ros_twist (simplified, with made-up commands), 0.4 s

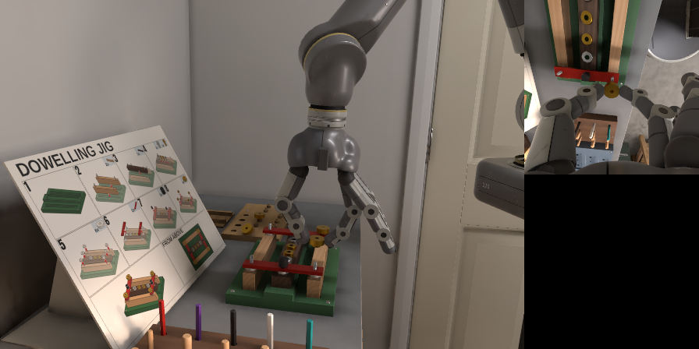R 514 19 985, 3 -2 -100, -94 34 -3, 22, tips 0 -24 176, 30 110 168, 0 22 178, -30 111 168. Base. Camera 743 673 1243, -20 -95 -23, -98 20 2

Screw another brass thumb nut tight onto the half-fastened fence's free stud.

twist: {linear: {x: 0.000, y: 0.004, z: -0.007}, angular: {x: 0.00, y: 0.00, z: 0.03}}
gripper: {position: 0.007}
thumb: {thumb_x: 0.000, thumb_y: 0.000, thumb_z: 0.000}
index: {index_x: 0.000, index_y: 0.000, index_z: 0.000}
middle: {middle_x: 0.000, middle_y: 0.000, middle_z: 0.000}
ring: {ring_x: 0.000, ring_y: 0.000, ring_z: 0.000}
cmd_vel: {linear: {x: 0.000, y: 0.000}, angular: {z: 0.000}}
